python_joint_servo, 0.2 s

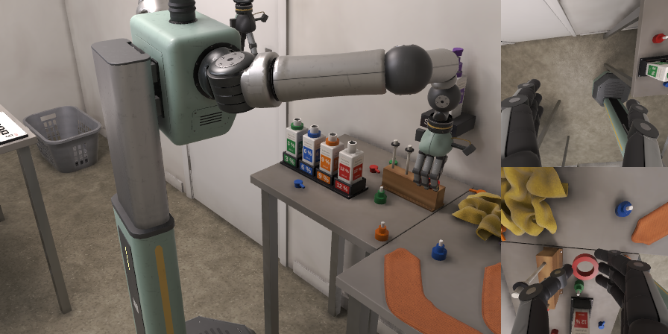R joints 105 49 -118 87 -74 10 -73, 571 -365 998, 1 0 -100, -94 -35 -1, 36, tips 0 -26 145, 23 24 146, 0 27 147, -23 24 146. L joints -16 128 14 114 -68 31 -140, 442 427 1157, 0 0 -100, 0 -100 0, 126, tips 0 76 145, 23 -74 147, 0 -74 147, -23 -74 147. Torso joints 812. Base. Camera -411 -1212 1720, 41 78 -48, 88 -48 -3
right.servo_j([1.835, 0.857, -2.056, 1.520, -1.290, 0.178, -1.282])
right.gripper.move(0.036)
right.move_thumb(0.000, -0.026, 0.145)
right.move_index(0.023, 0.024, 0.146)
right.move_middle(0.000, 0.027, 0.147)
right.move_ring(-0.023, 0.024, 0.146)
left.servo_j([-0.285, 2.241, 0.251, 1.982, -1.192, 0.538, -2.441])
left.gripper.move(0.126)
left.move_thumb(0.000, 0.076, 0.145)
left.move_index(0.023, -0.074, 0.147)
left.move_middle(0.000, -0.074, 0.147)
left.move_ring(-0.023, -0.074, 0.147)
torso.move(0.812)
base.move(0.000, 0.000, 0.000)

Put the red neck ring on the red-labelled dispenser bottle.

right.servo_j([1.933, 0.806, -2.094, 1.626, -1.298, 0.231, -1.142])
right.gripper.move(0.021)
right.move_thumb(0.000, -0.024, 0.145)
right.move_middle(0.000, 0.023, 0.146)
left.servo_j([-0.284, 2.240, 0.251, 1.982, -1.193, 0.538, -2.441])
